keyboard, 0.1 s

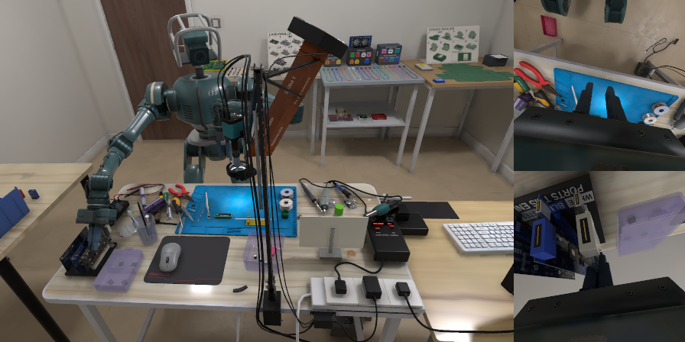R -572 694 670, -6 71 -70, 100 -1 -10, 2. L -181 635 1124, -1 99 -16, 100 -1 -8, 24. Base. Camera 771, -3 54 84, 100 6 0

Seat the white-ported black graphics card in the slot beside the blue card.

R> f4 w1 x2
